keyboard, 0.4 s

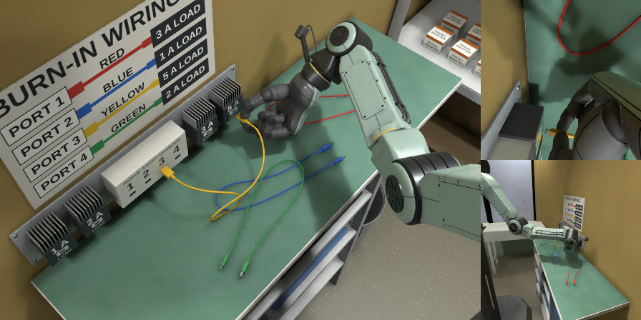R 4 846 675, -94 8 -33, 13 98 -13, 0, tips 22 44 129, 25 65 132, 8 54 76, -14 52 67. Base. Camera 928, 0 82 57, 100 0 0

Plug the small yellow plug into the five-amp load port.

> a1 w2 thumb -2 -8 5 index -2 7 5 middle 0 0 -1 ring 0 -1 0
